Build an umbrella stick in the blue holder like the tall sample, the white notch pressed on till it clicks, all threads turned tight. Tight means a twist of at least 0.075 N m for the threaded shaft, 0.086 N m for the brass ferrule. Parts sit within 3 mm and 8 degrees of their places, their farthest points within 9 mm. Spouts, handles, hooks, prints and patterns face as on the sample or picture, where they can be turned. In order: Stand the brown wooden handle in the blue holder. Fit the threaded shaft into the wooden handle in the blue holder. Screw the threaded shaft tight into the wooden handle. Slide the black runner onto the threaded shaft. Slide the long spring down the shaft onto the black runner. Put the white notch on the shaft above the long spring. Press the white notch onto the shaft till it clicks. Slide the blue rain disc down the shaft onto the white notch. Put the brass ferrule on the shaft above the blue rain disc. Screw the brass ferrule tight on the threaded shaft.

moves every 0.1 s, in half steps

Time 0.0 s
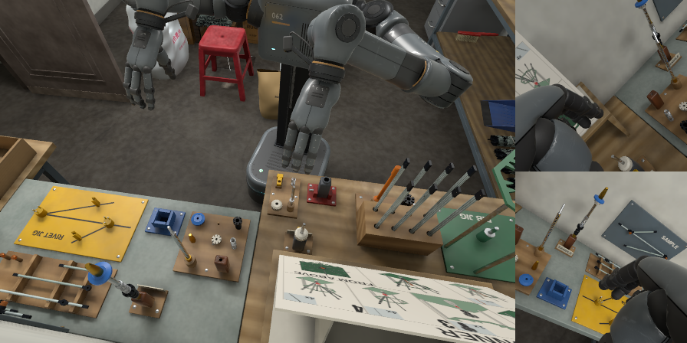C554 R436613393500600500463500407096t517487622i529606624m506607625r482607621e410599489 L520613348500600501537500593096t517513622i529394623m506393625r482393621e608607389

hold
R500496500 L500496500
R500484500e500484500 L500484500e500484500
R500468500e500468500 L500468500e500468500
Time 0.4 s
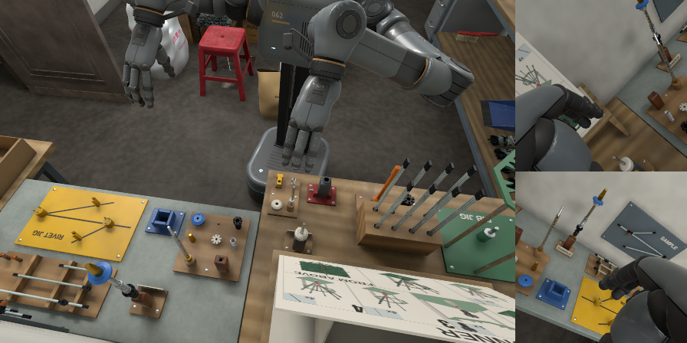C554 R436610392500600500463500407096t517487622i529606624m506607625r482607621e410598489 L520611347500600501537500593096t517513622i529394623m506393625r482393621e608606389

R500454502e500458498 L500454502e500458500
R502446502e500454496 L500446502e498454498
R502450500e500454498 L500450500e498454500
R500456500e500456500 L500456500e500456500
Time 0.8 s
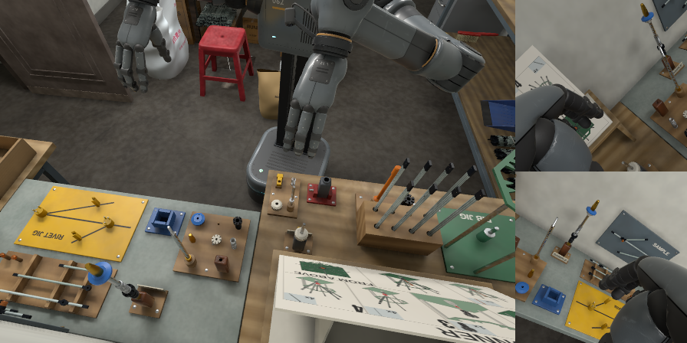C554 R436599393500600500463500407096t517487622i529606624m506607625r482607621e410588489 L520600348500600501537500593096t517513622i529394623m506393625r482393621e608596389

R500460500e500458502 L500458500e502458500
R500462500e500460500 L502462500e502460500
R500460500e500460500 L502460500e500460500
R500458500e500460500 L500458500e500460500
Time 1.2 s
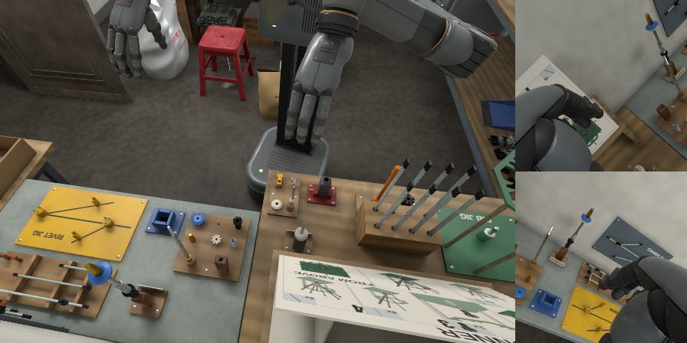C554 R436590393500600500463500407096t517487622i529606624m506607625r482607621e410579489 L520591348500600501537500593096t517513622i529394623m506393625r482393621e608587389

R500466500e500464502 L500468500e502464500
R500482500e498472504 L500482500e504474502
hold
hold
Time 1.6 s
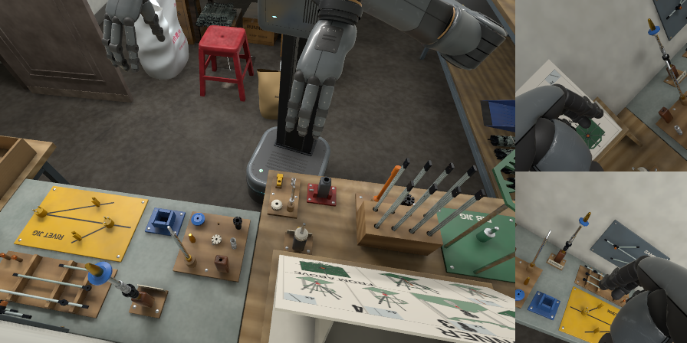C554 R436587393500600500463500407096t517487622i529606624m506607625r482607621e410573489 L520587348500600500537500593096t517513622i529394623m506393625r482393621e608581389

hold
hold
hold
B503500504
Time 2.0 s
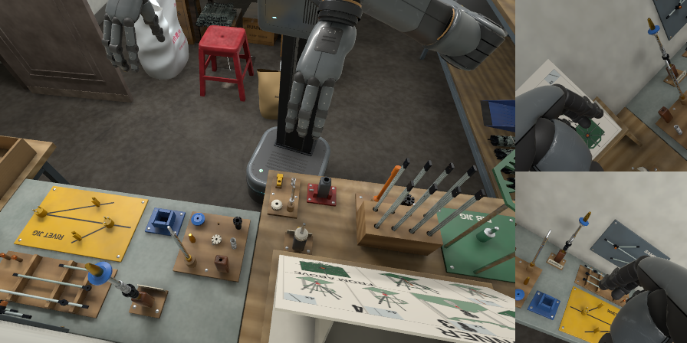C554 R436587393500600500463500407096t517487622i529606624m506607625r482607621e410573489 L520587348500600500537500593096t517513622i529394623m506393625r482393621e608581389

B512500517
B525501536
R502504488 L502506490 B536502553
B542502561
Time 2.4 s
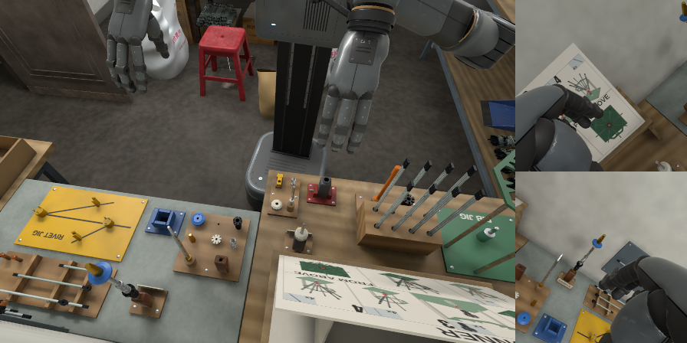C554 R446587370500600500474500403096t517487622i529606624m506607625r482607621e408573468 L534587335500600500525500597096t517513622i529394623m506393625r482393621e615581387

L506506490 B544503562
B541502558
B534502547
B523501530
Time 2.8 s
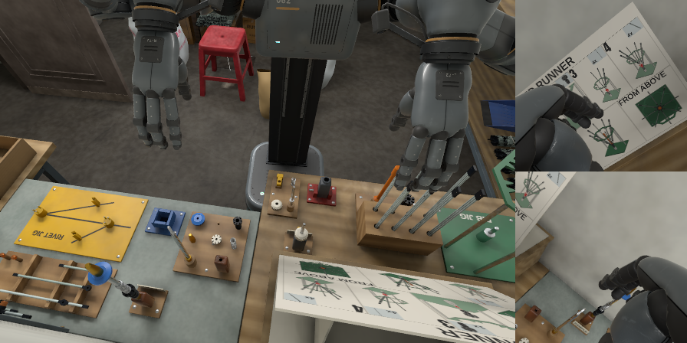C554 R463587341500600500489500401096t517487622i529606623m506607625r482607621e411573427 L556588320499600501510499599096t517513622i529394623m506393625r482393621e629581385

L496496506 B510500512
R494496508 L494494506
L494492510
hold
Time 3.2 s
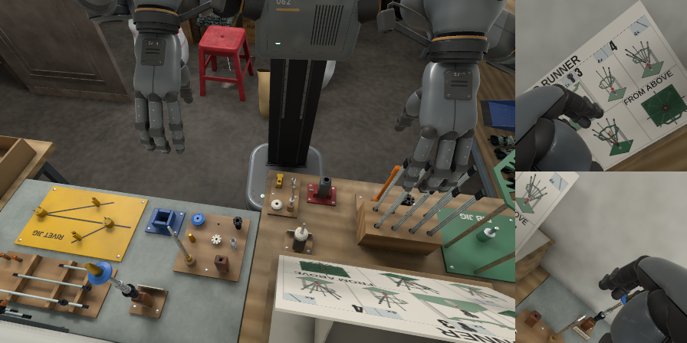C554 R464586338500600500491500400096t517487622i529606623m506607625r482607621e411573423 L557587320500600500508500600096t517513622i529394623m506393625r482393621e630581384

hold
hold
hold
hold
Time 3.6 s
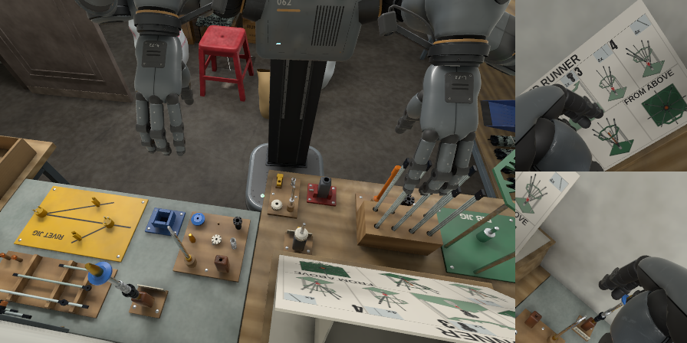C554 R465587337500600500491500400096t517487622i529606623m506607625r482607621e411573423 L558587319499600501508499600096t517513622i529394623m506393625r482393621e630581384

hold
hold
hold
R504502498500500498500
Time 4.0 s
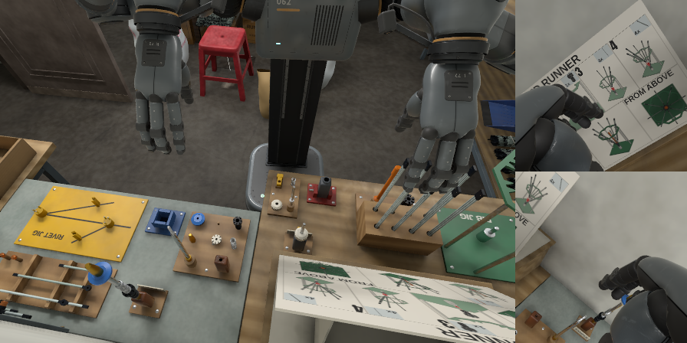C554 R465587337500600500491500400096t517487622i529606623m506607625r482607621e411573423 L558587319499600500508500600096t517513622i529394623m506393625r482393621e630581384

R508502502500502494500
R518502504500502488500
R528504506500504480500e496502508
R538504506502506470500e496500510
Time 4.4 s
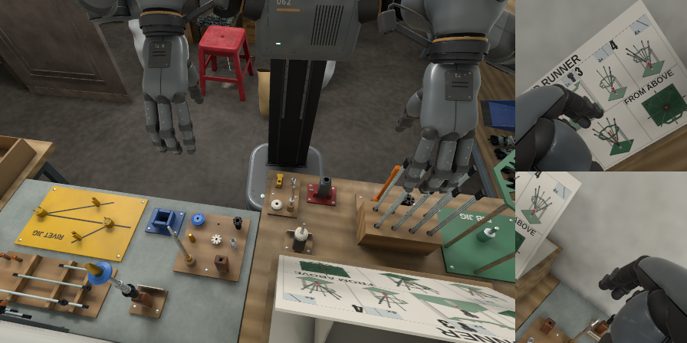C554 R470588338512599500489501401096t517487622i529606623m506607625r482607621e411574423 L558587319499600500508500600096t517513622i529394623m506393625r482393621e630581384

R548502509504508462500e496500510
R556500513507510456500e496508508
R562496517509514448500e494506514
R568492519513516440500e494504516
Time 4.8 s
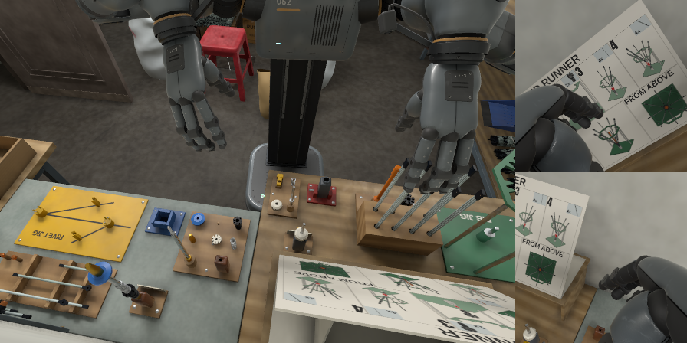C554 R484587341547588503482512402096t517487622i529606623m506607625r482607621e410575425 L558587319499600500508500600096t517513622i529394623m506393625r482393621e630581384

R570482521519520432500e494508516
R570474521527524426500e492510518
R566464519533528420500e494508518
R558454515541532414500e494506520
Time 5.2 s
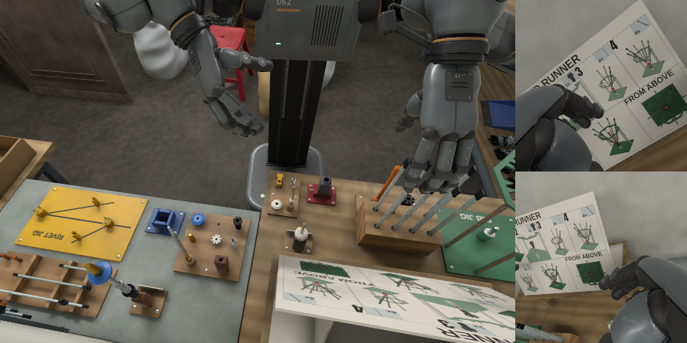C554 R501579346588547504480544413096t517487622i529606623m506607625r482607621e409576429 L558587319499600500508500600096t517513622i529394623m506393625r482393621e630581384

R546446509551536411500e492506522
R530440500561540407500e494508520
R512442488569542403500e494510522
R494448476577542401500e492508524
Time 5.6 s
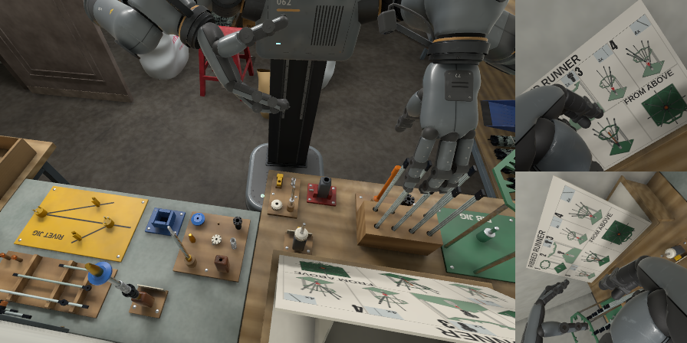C554 R506564344596480479507586449096t517487622i529606623m506607625r482607621e407577433 L558587319499600500508500600096t517513622i529394623m506393625r482393621e630581384

R474460462583544399500e494504524
R457478451589546397500e496502524
R443502445595546395500
R429526443597548395500
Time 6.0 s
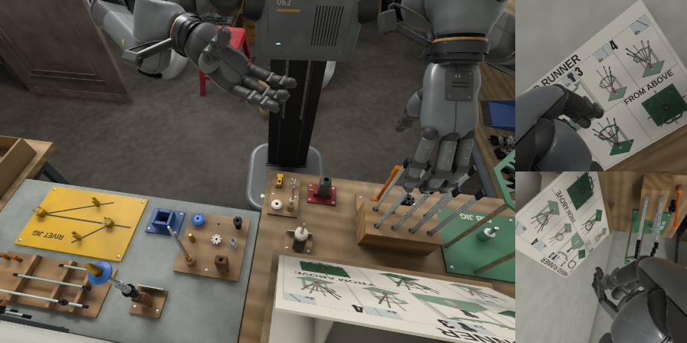C554 R494560331548454425566575497096t517487622i529606623m506607625r482607621e406578438 L558587319499600500508500600096t517513622i529394623m506393625r482393621e630582384

R421552445597550397500
R421544447585552397500
R427522449567554401500
R431518455559554407500
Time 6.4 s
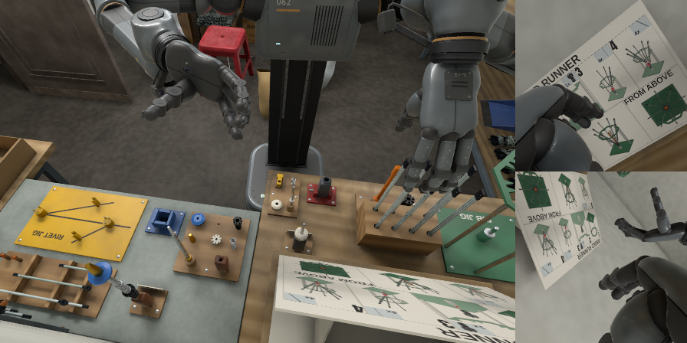C554 R474570318489496401599508489096t517487622i529606623m506607625r482607621e406580440 L558587319499600500508500600096t517513622i529394623m506393625r482393621e630581384

R436534467555552411500e502526484
R444550479555552415500e504534480
R454564493555550421500
R466574506555548429500
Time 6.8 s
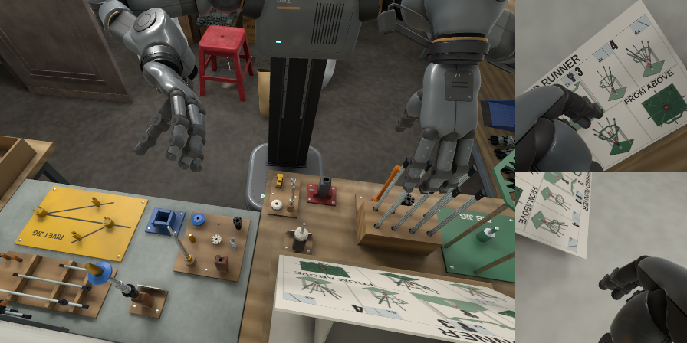C554 R462585316467551421576464445096t517487622i529606623m506607625r482607621e406585437 L558587319500600500508500600096t517513622i529394623m506393625r482393621e630581384

R476572512551546435500
R488562512547544441500
R498556512547540449500e512526462
R506552516545536457500e512526464
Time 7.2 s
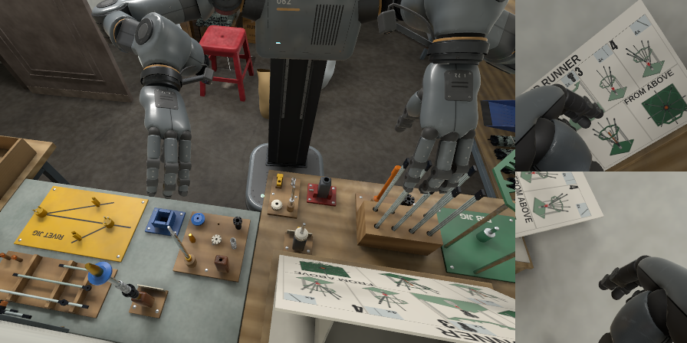C554 R460600320477587456536466413096t517487622i529606623m506607625r482607621e408590431 L558587319499600500508500600096t517513622i529394623m506393625r482393621e630581384

R512548520540532462500e512524470
R516540524536528468500e512518474
R518534526532524474500e512514476
R518528524528520480500e510514480
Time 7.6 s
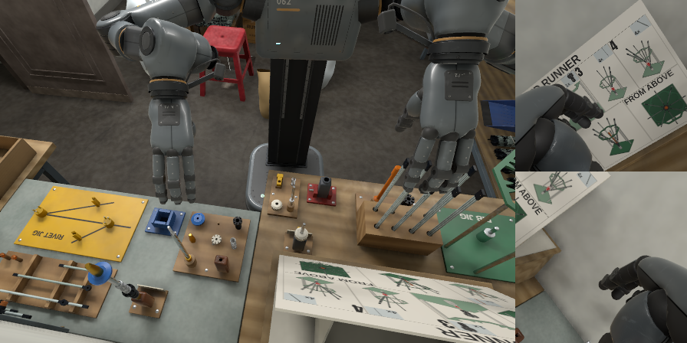C554 R464609326493599485510485402096t517487622i529606623m506607625r482607621e411595426 L558587319499600500508500600096t517513622i529394623m506393625r482393621e630581384

R516524522526516486500
R514518518520512490500
R510510514514508492500
R506506510510504494500
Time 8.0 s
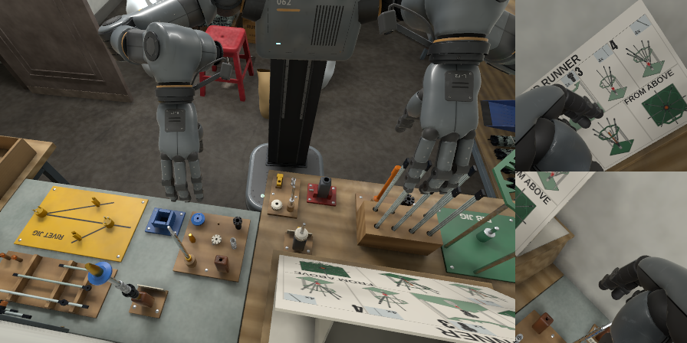C554 R467613331500600499501499400096t517487622i529606623m506607625r482607621e413596422 L558587319499600500508500600096t517513622i529394623m506393625r482393621e630581384

R502502504
hold
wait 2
Rr501492501
Rr503463497
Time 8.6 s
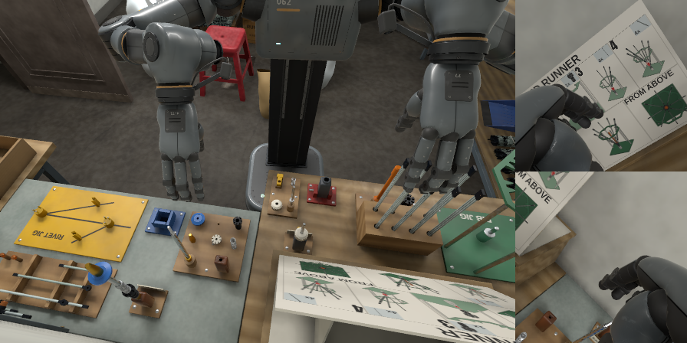C554 R467613331500600500501500400096t517487622i529606623m506607625r482602622e413596422 L558587319499600500508500600096t517513622i529394623m506393625r482393621e630581384

Rr505437472
Rr504445451
Rr502470454
Rr500493474
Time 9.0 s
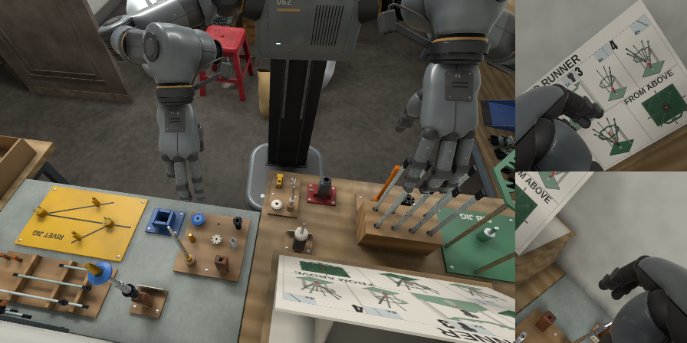C554 R467613331500600500501500400096t517487622i529606623m506607625r487540575e413596422 L558587319499600500508500600096t517513622i529394623m506393625r482393621e630581384

hold
Rr500500494
R502510496500502500500t500505501i499495501m500494500
R504526488t500511502i499489501m500489500
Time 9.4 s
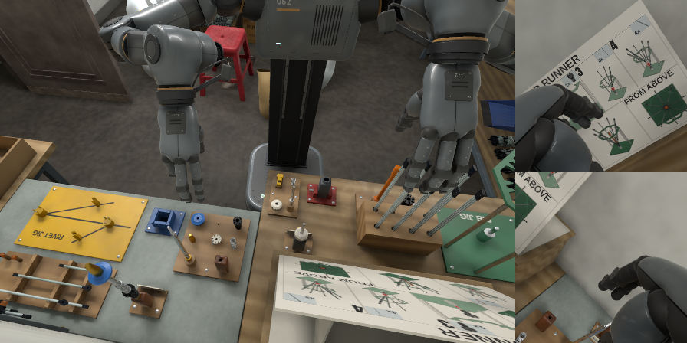C554 R467615330500600500500500400096t517489622i529603624m506604625r487540567e413597422 L558587319499600500508500600096t517513622i529394623m506393625r482393621e630581384

R506550478500502500500t500513502i499489501m500488500
R508578466500504500500t500512501i499488500m500488500
R511596456498506498500i499488500m500488500
R513604452498506498500i499489500m500488500
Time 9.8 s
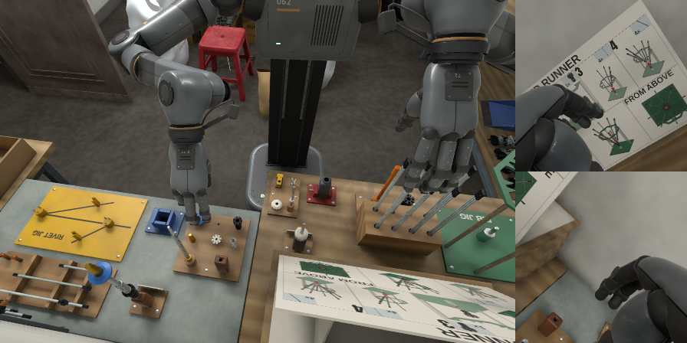C554 R469632322501600500497500400068t517503625i527587625m506588625r487540567e416604419 L558587319500600500508500600096t517513622i529394623m506393625r482393621e630581384

R513608452498504500500t500503498i499490500m500489500
R513608454496504500500t500508499i500495500m500495500
R513606454496506498500t500511500i500496500m500496500
R513602454498506498500t500506500i500496499m500496499r500500499
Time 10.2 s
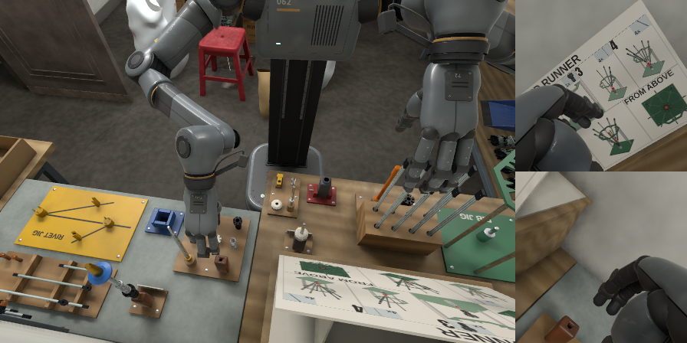C554 R472656312501600499493499400052t517511624i527580625m506580625r487540567e424615415 L558587319500600500508500600096t517513622i529394623m506393625r482393621e630581384

R510586462498504500500t501522497i499487498m500487497r500500498
R506562472496504500500t500502500i500501500m500499500r500501500
R504534484i500503501m500503501r500500501
R502514496r500500501
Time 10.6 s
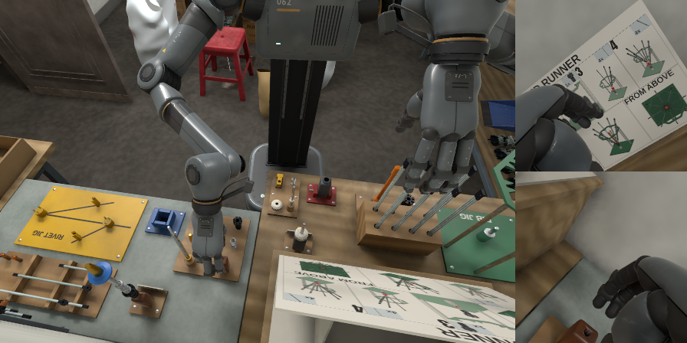C554 R474668307501600497491498400045t517517624i526578625m506578624r487540567e431620412 L558587319499600500508500600096t517513622i529394623m506393625r482393621e630581384

R500502500i500502500
hold
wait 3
R498498500
hold
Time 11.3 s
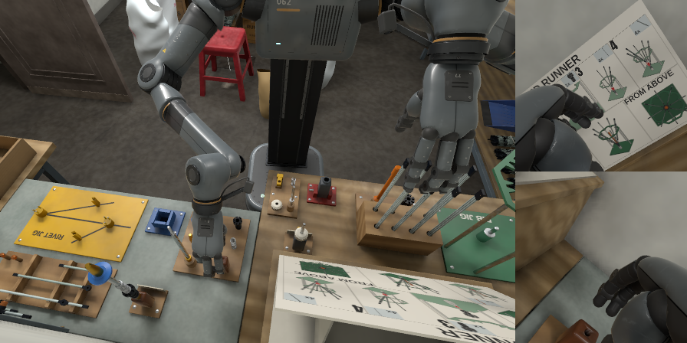C554 R473668307501600497491497400048t517514624i526579625m506579625r487540567e431621412 L558587319499600500508500600096t517513622i529394623m506393625r482393621e630581384

hold
hold
R502508500500506502500t500506500i500495500m500495500
R502516498500512504500
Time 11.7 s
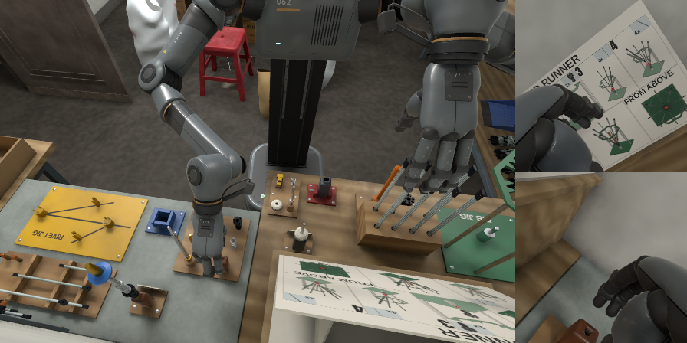C554 R473669307500600497488497401044t517517624i526577625m506577625r487540567e431621412 L558587319499600500508500600096t517513622i529394623m506393625r482393621e630581384

R502526498500512504500t500506500m500495500
R502532498500508502500t500505500i500495500m500495500e512508494
R500530500502504502500t500504500i500495500m500495500
R500520500500502500500t500504500m500495500
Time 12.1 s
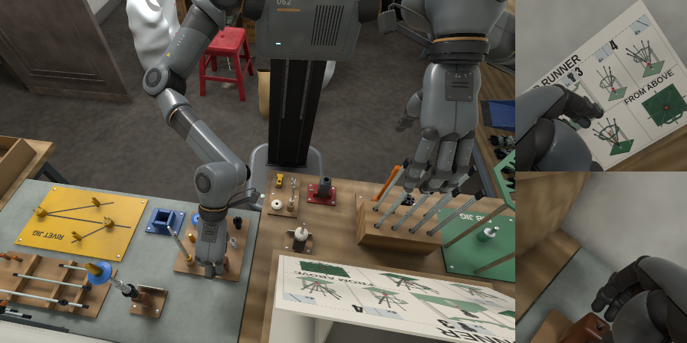C554 R473675306498600498483497402031t517523624i526570625m506571625r487540567e434623411 L558587319499600500508500600096t517513622i529394623m506393625r482393621e630581384

R500512500t500504500i500495500m500495500
Rt500505500i500495500m500495500
Rt500505500i500495500m500495500
Rt500505500i500495500m500495500
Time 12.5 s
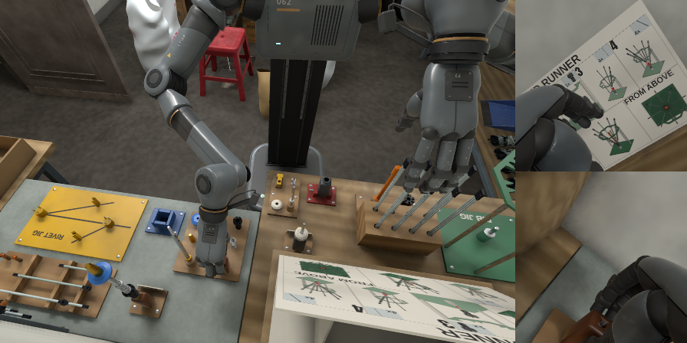C554 R473676306499600497483497402021t517527624i525565625m506565625r487540567e434624411 L558587319499600500508500600096t517513622i529394623m506393625r482393621e630581384

Rt500505500i500495500m500495500
Rt500502500i500499500m500499500
R500500502t500508498i500498499m500497499r500500499
Rt501514496i500495498m500495497r500500497
Rt501517495i499493498m500493497
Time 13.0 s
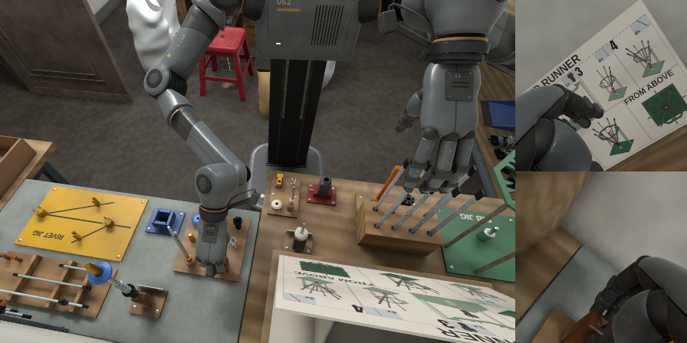C554 R473676307499600497483497402018t517529624i525564625m506564625r487540566e434624411 L558587319499600500508500600096t517513622i529394623m506393625r482393621e630581384

R500498500t501515495r500500497
R500488504t501516495i499490497m500491497r500500497
R496476512r500500497
R486466534t502515496r500500497
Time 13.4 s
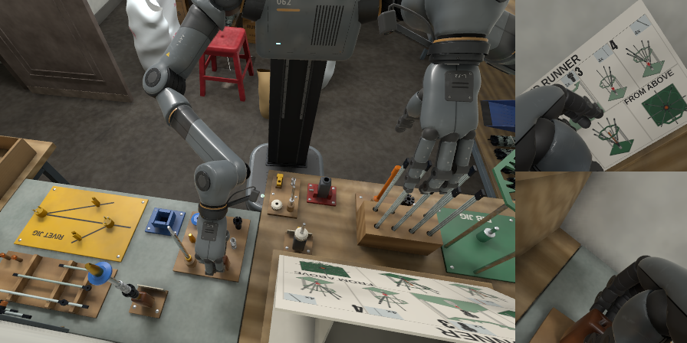C554 R473673308499600497483497402017t517531623i525564625m506563625r487540562e433623412 L558587319499600500508500600096t517513622i529394623m506393625r482393621e630581384

R475462558t501512496i499491497m500493497r500500497
R459464578t501511497i499492498m500494498
R443468585t501513496m500493497r500501497e433468575
R425474579t502515496i499492498
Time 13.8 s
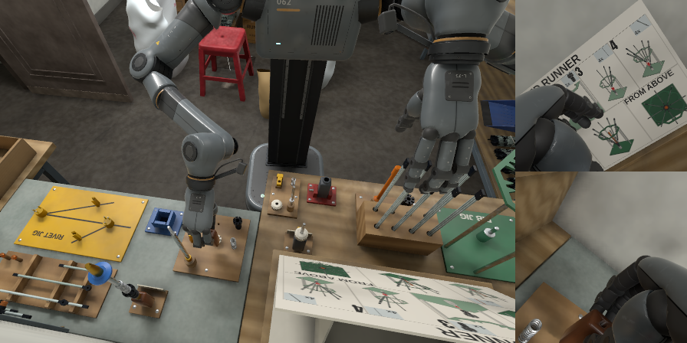C554 R466666321499600497483496402017t517530623i525564625m506563625r487540559e420619426 L558587319499600500508500600096t517513622i529394623m506393625r482393621e630581384

R413480567t502516495i499491497
R403490553m500493497r500501499
R397500543r500502499
R400508537
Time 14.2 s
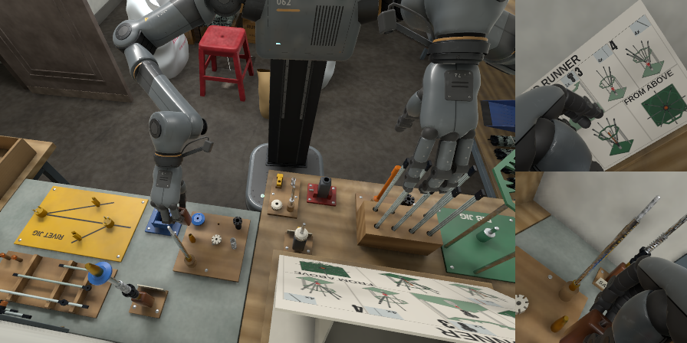C554 R443663335499600497483497402017t517530623i525564625m506563624r487542557e409608443 L558587319499600500508500600096t517513622i529394623m506393625r482393621e630581384

R410512533502500500500e477442548
R432512527e486454534
R456508519
R478504510500500500500t501513497i499492498m500494498
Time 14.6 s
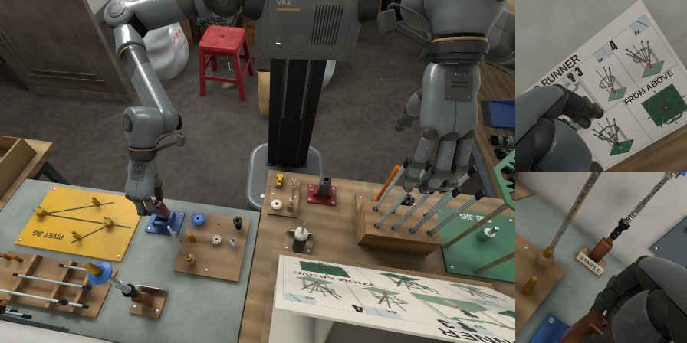C554 R428666341499600498483498401017t517530623i525564625m506563624r486543556e406598451 L558587319499600500508500600096t517513622i529394623m506393625r482393621e630581384

Rt501511497i499493498m500495498
R500500500
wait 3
R502500502
hold
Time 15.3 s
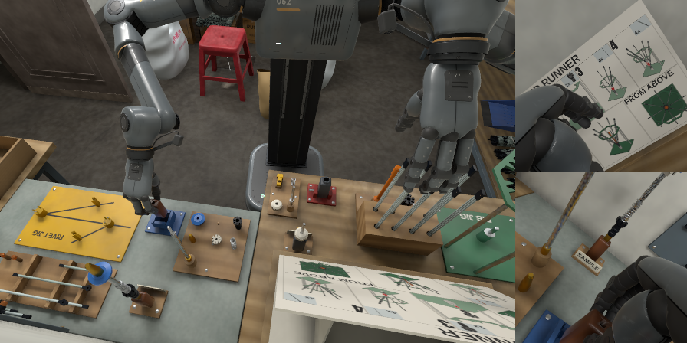C554 R427666342499600498483498401017t517529624i525564625m506563625r486543556e406598452 L558587319499600500508500600096t517513622i529394623m506393625r482393621e630581384

hold
R500500500
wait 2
R500506500496492502500
R502514500494486504500
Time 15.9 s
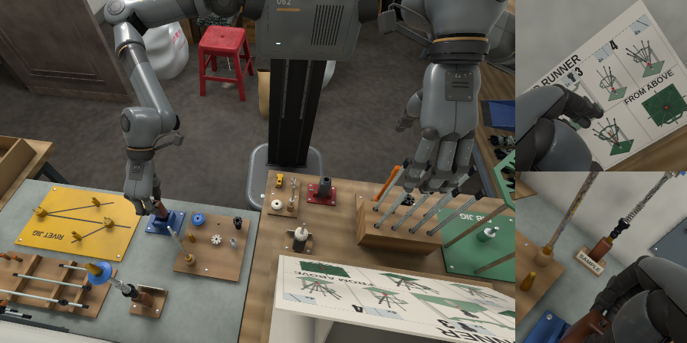C554 R427667342498600496487496401017t517529624i525564625m506563625r486543556e406598452 L558587319499600500508500600096t517513622i529394623m506393625r482393621e630581384

R500522500
R500526500498496500500
R500526500
R500528502
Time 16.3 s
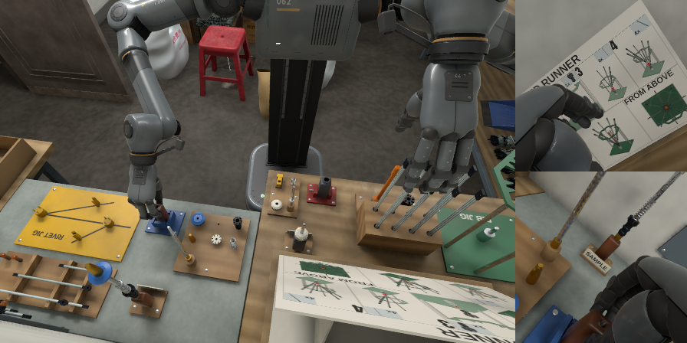C554 R428672342498600495490494401017t517529624i525564625m506563624r486543556e407601452 L558587319499600500508500600096t517513622i529394623m506393625r482393621e630581384

R500526502
R500520500
R500512500
hold
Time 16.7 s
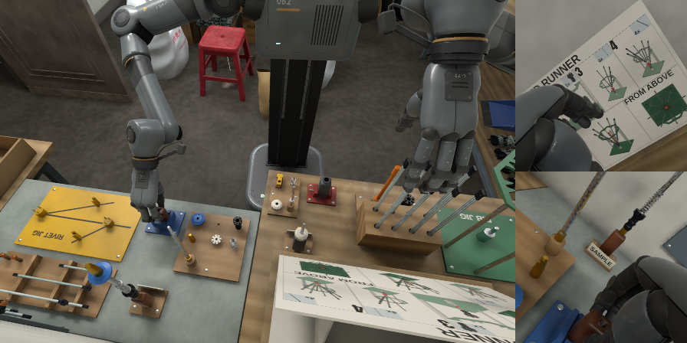C554 R427676342498600494490494401017t517529624i525564625m506563624r486543556e408605452 L558587319499600500508500600096t517513622i529394623m506393625r482393621e630581384

hold
hold
Rt501506499i500497499m500497499
Rt500499500i500499500m500499500
Ri500501500m500501500
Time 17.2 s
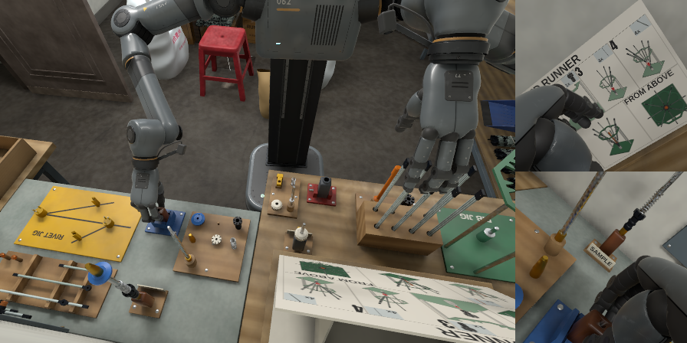C554 R427676342498600494490494401019t517528624i525564625m506563625r486543556e408605452 L558587319499600500508500600096t517513622i529394623m506393625r482393621e630581384

Rt500499500i500502500m500502500
Rt500499500i500503500m500503500
R500498500t500497500i500503500m500503500
R502486498500502500500t500492500i501508500m500509500r500499504
